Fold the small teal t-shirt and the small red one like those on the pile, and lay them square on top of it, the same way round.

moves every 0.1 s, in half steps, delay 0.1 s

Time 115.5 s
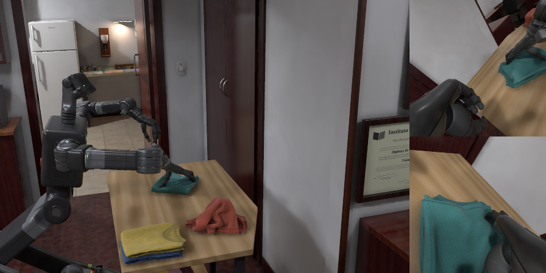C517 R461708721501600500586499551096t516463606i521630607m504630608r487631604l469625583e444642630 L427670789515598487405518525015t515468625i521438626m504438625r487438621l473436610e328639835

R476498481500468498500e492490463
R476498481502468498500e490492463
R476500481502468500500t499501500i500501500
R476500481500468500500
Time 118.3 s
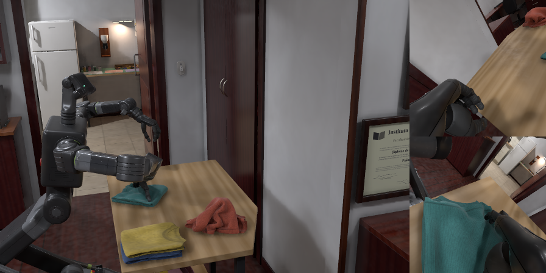C517 R424708694500600501446499584096t515463605i521630607m504630608r487631604l469625583e432638601 L427670789515598487405518525015t515468625i521438626m504438625r487438621l473436610e328640835

R470498480500468500500
R470500478500470500500m500500501
R468500478500470502500
R468500478500468500500
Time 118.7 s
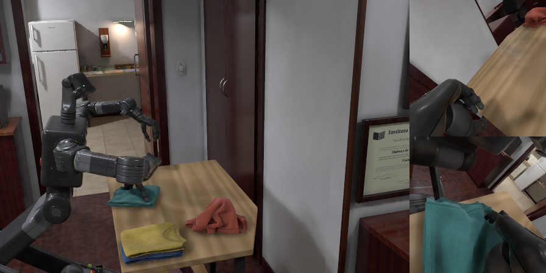C517 R418708690499600501428499570096t515463605i521630607m504630608r487631604l469625583e432639601 L427670789515598487405518525015t515468625i521438626m504438625r487438621l473436610e328639835

R470500478500470500500
R468500478500470500500t501499499i500499500
R470500478500470500500e505494509
R482500486e503496506
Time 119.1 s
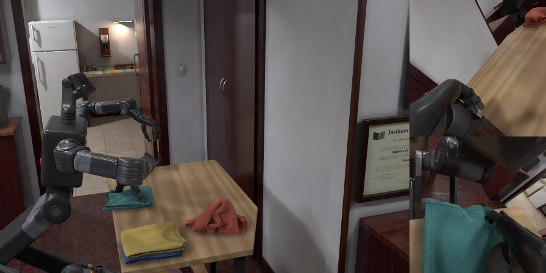C517 R412708685499600501415499552096t515463605i521629607m504630608r487631604l469625583e432639601 L427670789515598487405518525015t515468625i521438626m504438625r487438621l473436610e328640835

R493498495498494500500
hold
hold
hold
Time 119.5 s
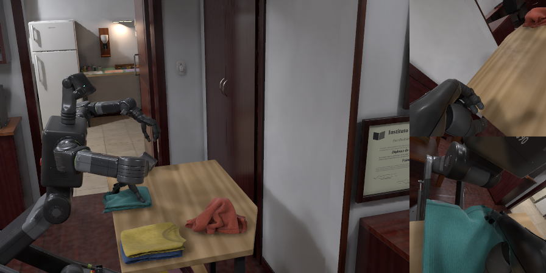C517 R411708685499600500413499550096t515463605i521630607m504631608r487631604l469625583e433639602 L427670789515598487405518525015t515468625i521438626m504438625r487438621l473436610e328640835

hold
Ri500501500m500501500
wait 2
R498488498
R498472498i500499500m500499500
R500460498t499500500
R500456498t500501501
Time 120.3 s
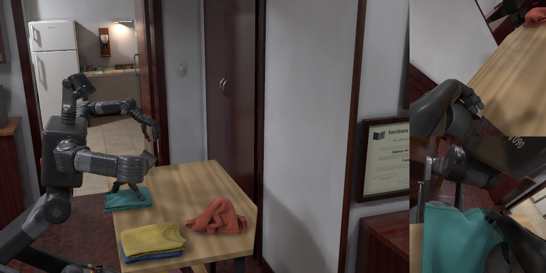C517 R411703685500600500413499550096t515463605i521629607m504630608r487631604l469625583e432637601 L427670789515598487405518525015t515468625i521438626m504438625r487438621l473436610e328640835

R501454492502500502500
R504454484502502502500
R509454473503506504500e474482469
R517450462505510509500
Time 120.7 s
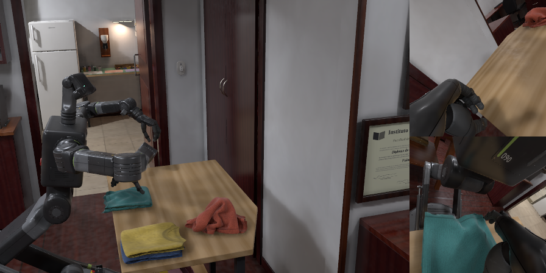C517 R412694682498600502414497551096t515464606i521629607m504630608r487631604l469625583e429634596 L427670789515598487405518525015t515468625i521438626m504438625r487438621l473436610e328640835

R522448450507514511500
R525446443509516511500
R525446441509516511500
R523448442507514511500
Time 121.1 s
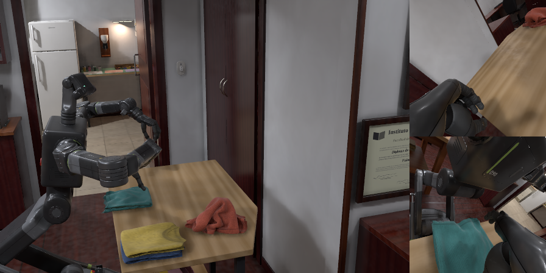C517 R417683671490599509421487560096t515464606i521629607m504630608r487631604l469625583e417634584 L427669789515598487405518525015t515468625i521438626m504438625r487438621l473436610e328640835

R517462460505510509500
R508482483
hold
hold
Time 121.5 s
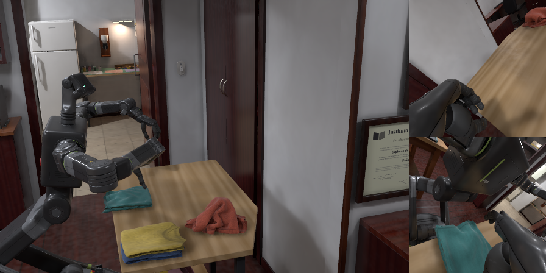C517 R419678666487598512424482563096t515464606i521629607m504630608r487631604l469625583e412635580 L427669789515598487405518525015t515468625i521438626m504438625r487438621l473436610e328640835

hold
hold
R498500498
R498502500
hold
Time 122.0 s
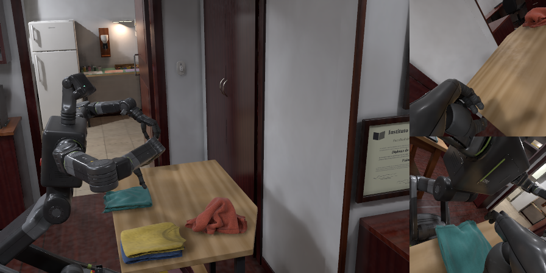C517 R419678666487599511424483563096t515464606i521629607m504630608r487631604l469625583e412635580 L427669789515598487405518525015t515468625i521438626m504438625r487438621l473436610e328640835

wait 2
R500496500 L498496500
R498486500e500504500 L498486498e498490500
R498472498e496504500 L498470500e498476498
R496458498e496500502 L496456500e498466498
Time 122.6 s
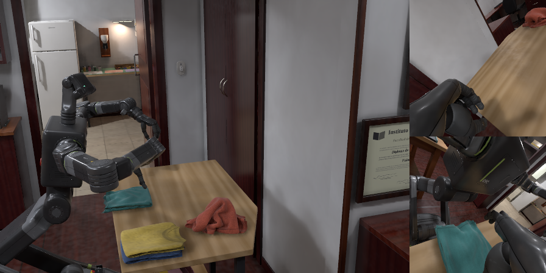C517 R419677667487599511424483563096t515464606i521629607m504630608r487631604l469625583e412636580 L427668789515598487405518525015t515468625i521438626m504438625r487438621l473436610e328637835

R498452498e498496504 L496452498e498466498
R498458500500500498500e497492506 L498458498500502498500e500470498
R500466500e495486505 L500464498e500474498
R500462500e495482505 L500462500500500500500e500470498
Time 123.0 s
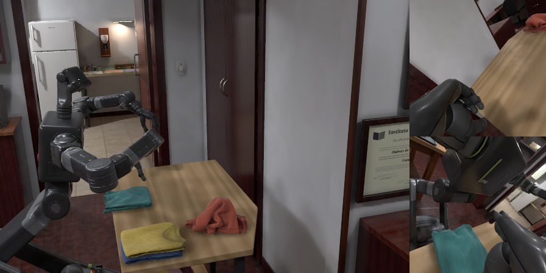C517 R419668666488599512424483563096t515464606i521629607m504630608r487631604l469625583e412634581 L427659789516598487405518526015t515468625i521438626m504438625r487438621l473436610e328631835

R500456500e495478505 L500456500e500462498
R498458500e497478508 L498458500e500462498
R500462500e497478506 L498462500e498464498
R500466498e497480506 L500466498e500468498
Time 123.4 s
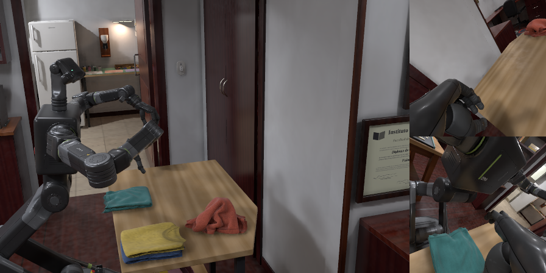C517 R419659666488599512424483563096t515464606i521629607m504630608r487631604l469625583e411629582 L427650789515598487405518525015t515468625i521438626m504438625r487438621l473436610e328623834

R500468500e497484506 L502466498e502472498
R500466500e497484508 L500466500e502474498
R500462500e497482508 L500464500e500470498
R500462498500500502500e497484510 L500464500e502470498
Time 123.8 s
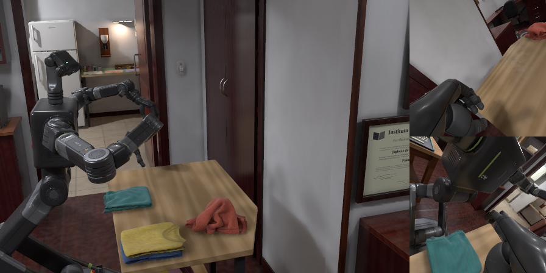C517 R419652666488599512424483563096t515464606i521629607m504630608r487631604l469625583e410625583 L427643789515598487405518525015t515468625i521438626m504438625r487438621l473436610e328617834

R500466498e497490512 L500464498e502470498
R500472500e497494512 L500472500500500502500e500472498
R500486500e499508512 L502486500e502488498
Re499514508
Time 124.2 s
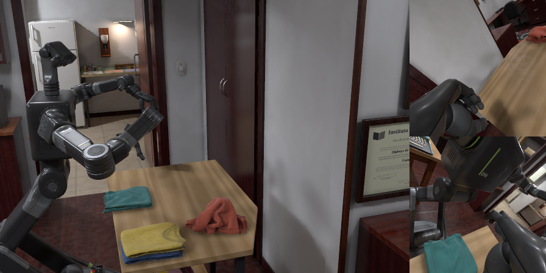C517 R419646666487598512424483563096t515464606i521629607m504630608r487631604l469625583e409625586 L427637789515598487405518525015t515468625i521438626m504438625r487438621l473436610e328612834

hold
hold
hold
hold
R500498500 B496497500
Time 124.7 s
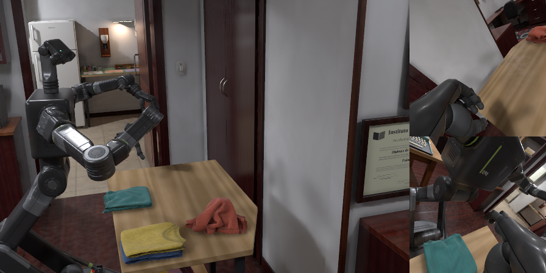C517 R419646666487598511424483563096t515464606i521629607m504630608r487631604l469625583e409626586 L427637789515598487405517525015t515468625i521438626m504438625r487438621l473436610e328613834

B487491501
B476483502
B466476502
B457470503
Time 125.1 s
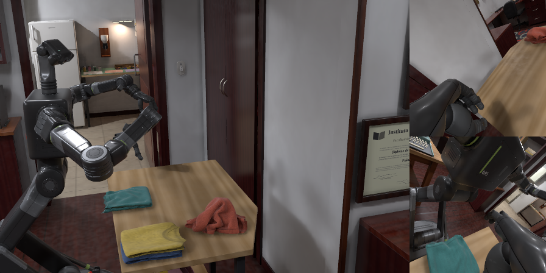C517 R414646661486598511424483562096t515464606i521629607m504630608r487631604l469625583e402626577 L422638784514598487405517525015t515468625i521438626m504438625r487438621l473436610e320612825

B452467503
B449465503
B450466503
B454468503
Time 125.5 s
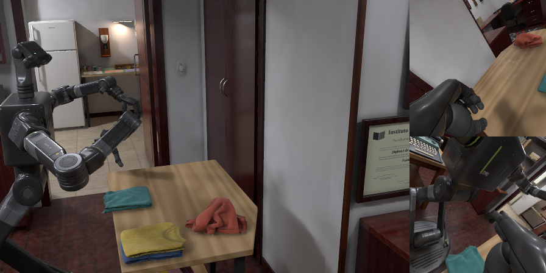C517 R397646642487598511423483562096t515464606i521629607m504630608r487631604l469625583e386626559 L403637764515598488405518524015t515468625i521438626m504438625r487438621l473436610e302612805

B460472503
B468478502
B478485502
B490493501
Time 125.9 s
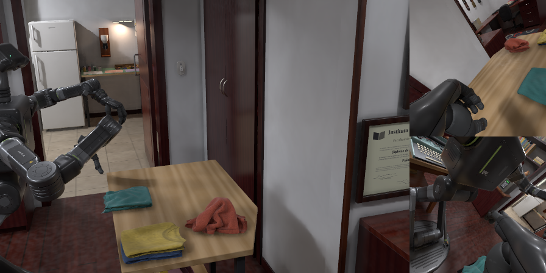C517 R383646627487598512423483561096t515464606i521629607m504630608r487631604l469625583e376626547 L389636750515598488404518523015t515468625i521438626m504438625r487438621l473436610e289613792

hold
hold
hold
hold
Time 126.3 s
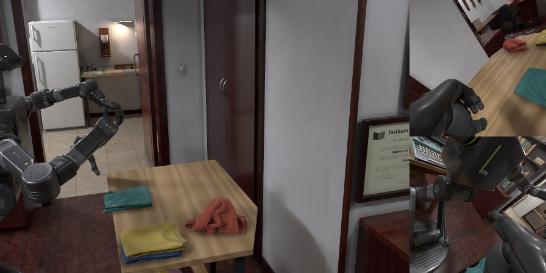C517 R384646627486598511423483561096t515464606i521629607m504630608r487631604l469625583e375626546 L389637750515598487404517523015t515468625i521438626m504438625r487438621l473436610e289613792

hold
hold
hold
hold
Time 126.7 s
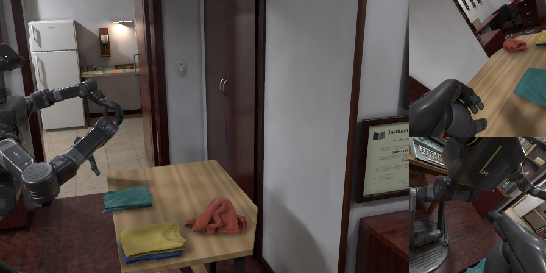C517 R383646627487598511423483561096t515464606i521629607m504630608r487631604l469625583e375626546 L388637749515598488404518523015t515468625i521438626m504438625r487438621l473436610e289612792

hold
Rt500501502i500498502
Rt501507508i500492509m500495505r500497503l500499501
Rt500515513i500484513m500488510r500494506l501495506
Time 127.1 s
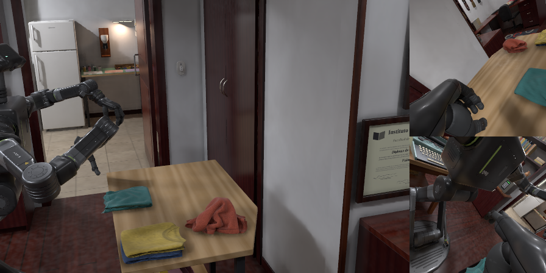C517 R383646627487598511423483561096t515464607i521628608m504630608r487631604l469625584e375626546 L388637749515598488404517523015t515468625i521438626m504438625r487438621l473436610e289612792

Rt499519513i500480513m500480514r500484513l502488512
Rt501517509i500487507m500486510r500483513l502485514
Ri500491505m500488507
Rt500505502r500490505
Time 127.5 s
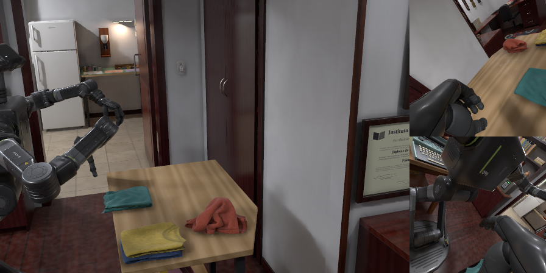C517 R383646627487598511423483561096t516485622i521609622m504612623r487615618l471611597e375626546 L388637749515598488404517523015t515468625i521438626m504438625r487438621l473436610e289612792

Rt501502501l500496503
Rt499500500l501496503
Rt499500500
hold
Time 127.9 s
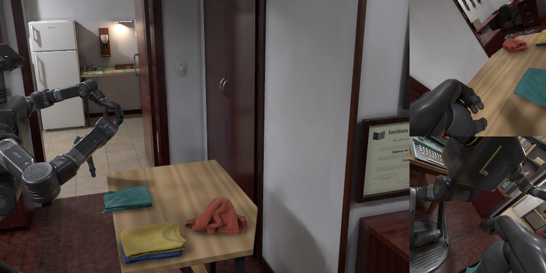C517 R383646627487598511423483561096t516488623i521606624m504607625r487607621l472606601e375626546 L388637749515598488404517523015t515468625i521438626m504438625r487438621l473436610e289612792

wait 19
R500500500500502500500t500503501i500498501m500499500r500498500 L498500498i500501500m500501500
R502506502502514502500t500511501i500490501m500494500r500493500l500496502 L497510490498500496500t500505500i500495500m500495500r500495500l500495500
R505512507505528505500t500516501i500486501m500488500r500488500l500491505 L494520481495498493500t500511500i500489500m500489500r500489500l500491500
R505516509507534507500t500513500i500488500m500488500r500487500 L493526475493498491500t500516500i500484500m500485500r500486500l500488500
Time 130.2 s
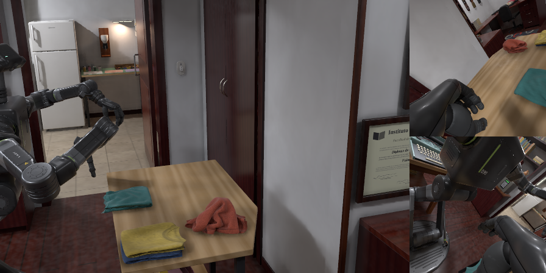C517 R383647627486598513427481566090t515495624i521598626m504603625r487602621l472602604e373626544 L388639748516598487405519523020t515470625i521436626m504436625r487435621l472433610e287612792

R505516509507536507500t500511500i500490500m500488500r500487500l500494503 L493526475493496491500t500518500i500483500m500484500r500487500l500485500
R505516509507536507500i500496500m500489500r500494500l501492503 L493528475493496491500i500488500m500487500r500487500l500486500
R507516511507536507500i500496500m500495500r500494500l500492502 L495528475495498491500
R507516511507536505500t500501500i500501500m500499500l500496501 L495528477495498491500m500497500l500496499
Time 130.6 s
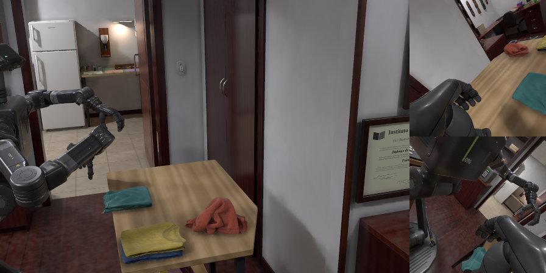C517 R385651630485597521448474581064t515508624i521587626m504587625r487589621l473592608e366626538 L387644743523596482405526519057t515489625i521417626m504417625r487418622l472415610e283612792

R507516511507534505500t500506500i500498500m500501500l500497500 L495528477493498491500
R505516509507536507500t500501500m500498500 L493528475493498491500
R505516511507536507500t500504500m500498500 L495526475493496491500
R505516511507536507500t500497500m500498500 L495528475493496491500
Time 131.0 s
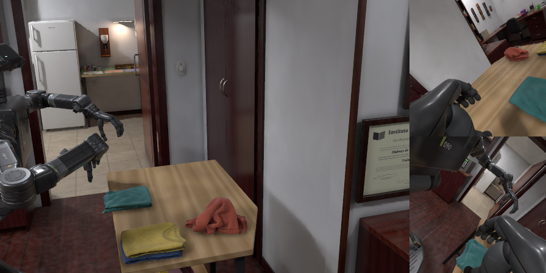C517 R386654633487595529471468590059t515512624i521585626m504586625r487585621l473587609e359624533 L386650738529593479407533517060t515490625i521416626m504415625r487415622l472413609e282613791

R505516511507534507500m500499500 L495528477493498491500
R505516511507534505500 L495528477495498491500
R507516511505536505500t500499500 L495528477495498491500
R507516511505536507500 L495528475493498491500
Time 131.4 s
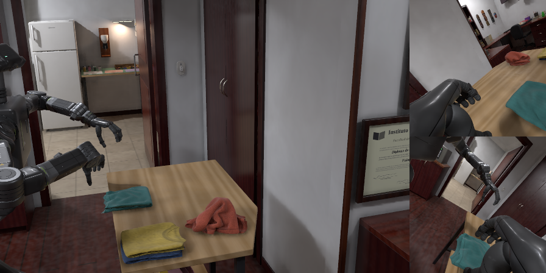C517 R387658635492593537496463593061t515509624i521585626m504585625r487585621l473587609e354621530 L386656733536590476409540513060t515491625i521416626m504415625r487415622l472413609e281615791

R505516511507536507500 L495528475493498491500
R505518511507536507500 L495528477493496491500
R505518513507536507500 L495528477495496491500
R505520513507534505500 L493530475495498491500
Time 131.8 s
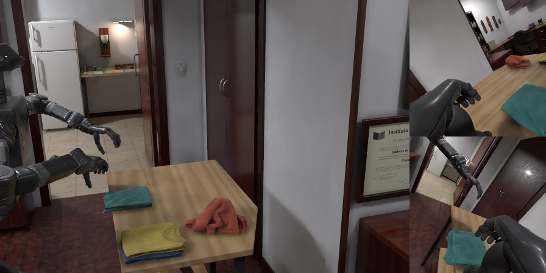C517 R388661638497591542522460589061t515509624i521585626m504585625r487585621l473587609e351619528 L384662728542586472412546509060t515491625i521416626m504415625r487415622l472413609e281620791

R503520512508532501500 L493530473495498489500
R499520510510526497500 L491526477497496488500
R495516509513518495500 L491520479497494488500
R495518509513514494500 L492518481499494488500
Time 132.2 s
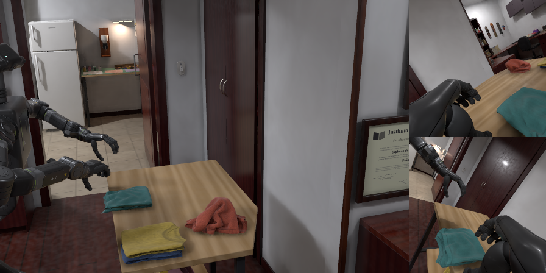C517 R389666640506588548540454579061t515509624i521585626m504585625r487585621l473587609e349619527 L383668722549582471416553506060t515491625i521416626m504415625r487415622l472413609e280628789

R495518511511512491500 L492520481500494486500
R492520513513512490500 L491522479500494486500e490542485
R493520511513514490500 L489522478500494486500
R495522509513516490500 L489522476500494486500
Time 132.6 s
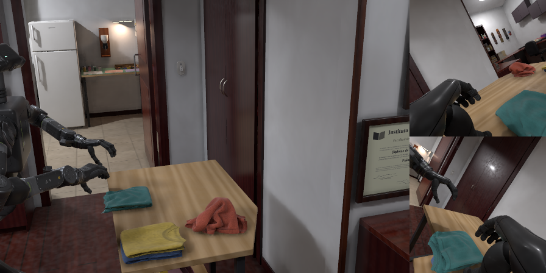C517 R387669643516582555544444570061t515509624i521585626m504585625r487585621l473587609e342631528 L381672718558576473421561502060t515491625i521416626m504415625r487415622l472413609e278637785

R492528513516520488500 L485528472498492482500
R490536515520524486500 L482534466499492478500
R490540515522524487500 L480536463499490476500
R490540517522524485500 L480536463499490476500
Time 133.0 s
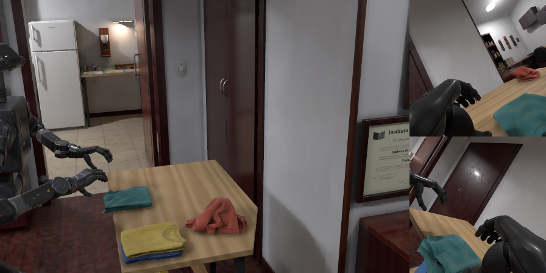C517 R386675646531572562548432555061t515509624i521585626m504585625r487585621l473587609e320655536 L378678712570567476430572498060t515491625i521416626m504415625r487415622l472413609e271652776

R490538519522526485500 L482538464499490476500
R489540521522526485500 L484540464499490476500
R489540521522524485500 L484538464499490476500
R489540521522524485500e392542624 L485538462499490476500
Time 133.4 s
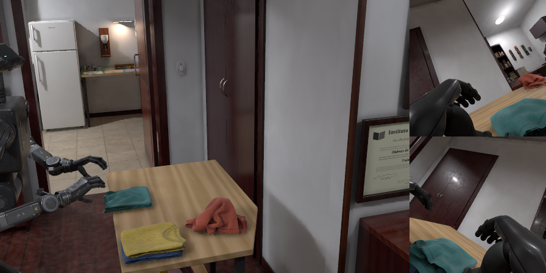C517 R384683650550557565547419534061t515509624i521585626m504585625r487585621l473587609e294670557 L374685704582553481445583492060t515491625i521416626m504415625r487415622l472413609e265665762

R489542521520522484500 L484540464499492476500
R489546521519518480500 L486542468501494474500
R489550521515514474500 L489544472506498470500
R488556519514510469500 L493548475508500471500
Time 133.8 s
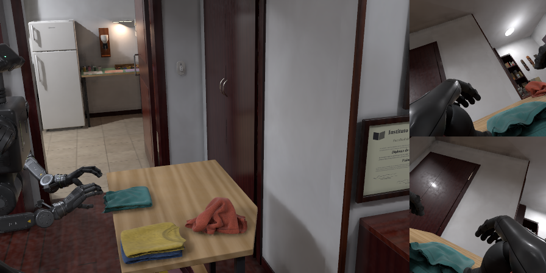C517 R382691654566539564539409515061t515509624i521585626m504585625r487585621l473587609e279676580 L371693697592537486462592489060t515491625i521416626m504415625r487415622l472413609e267673753

R490556519512508467500 L497548477508500469500
R492554519510508467500e537526545 L496548479508500469500
R498546518510506471500e551528524 L502542484507500473500
R504540515507504475500e556526517 L508536487507500479500
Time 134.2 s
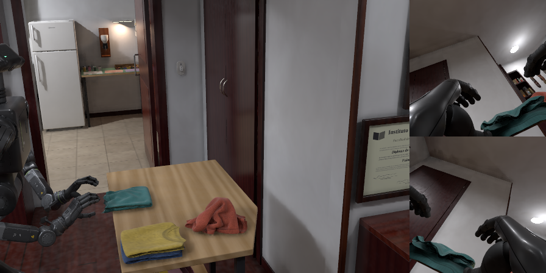C517 R379702658577517561517402506061t515509624i521585626m504585625r487585621l473587609e286681591 L370703693598516488484599495060t515491625i521416626m504415625r487415622l472413609e275679745

R512530514504504484500e551522508 L517526492503500488500
R518520514e543514497 L523516497
R515510508 L518508500500500500500
hold
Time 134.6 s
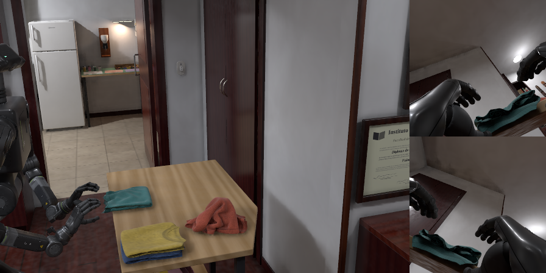C517 R382707661580508560508400502061t515509624i521585626m504585625r487585621l473587609e295685592 L373707692599508488492600497060t515491625i521416626m504415625r487415622l472413609e280682740

R502500500
hold
L502500500
hold
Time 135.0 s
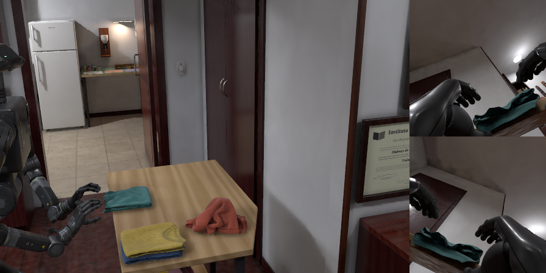C517 R382707661580508560508400503061t515509624i521585626m504585625r487585621l473587609e295685592 L374707692599508488492600497060t515491625i521416626m504415625r487415622l472413609e280682740

hold
R504500500 L504502500
L506502501
hold
L502500500
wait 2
R510502501 L510500501
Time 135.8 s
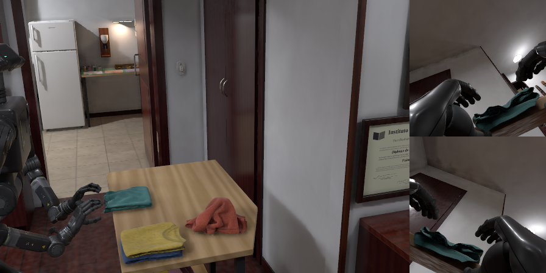C517 R382708661580508560508400503061t515509624i521585626m504585625r487585621l473587609e295685592 L374708692599508488492600497060t515491625i521416626m504415625r487415622l472413609e281682740

R518504504e521506496 L518502504
R524504505e527506493 L524502505
R524504505e525506493 L524502503
R522502505 L522502503
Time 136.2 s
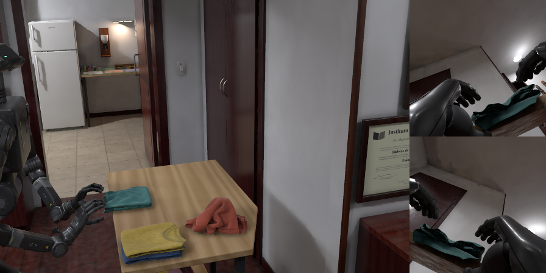C517 R386708662580508560508400502061t515509624i521585626m504585625r487585621l473587609e300686592 L378708693599508488492600497060t515491625i521416626m504415625r487415622l472413609e284683740

R520502504 L522502505
R520500504 L522500505
R520500504 L522500505
R520500504 L522500505
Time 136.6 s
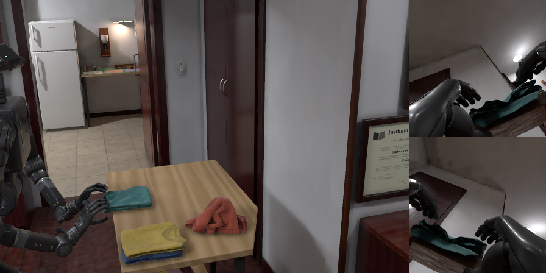C517 R390709663580508560508400503061t515509624i521585626m504585625r487585621l473587609e303687593 L382709694599508488492600497060t515491625i521416626m504415625r487415622l472413609e287683739

R520500504 L522500505
L514500502
R506500501
hold
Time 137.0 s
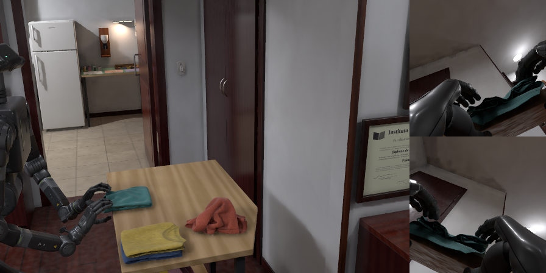C517 R393709664580508560508400503061t515509624i521585626m504585625r487585621l473587609e305687593 L385709694599508488492600497060t515491625i521416626m504415625r487415622l472413609e289683739

hold
hold
R502498500t500503500i500498500m500497500r500497500l500496500 L502498500t500499500i500502500m500503500r500503500l500504500
Rt500505500i500496500m500495500r500495500l500494500 Lt500496500i500504500m500505500r500505500l500506500
R502496500i500496500m500495500r500495500l500494500 L502496500i500505500m500505500r500505500l500506500
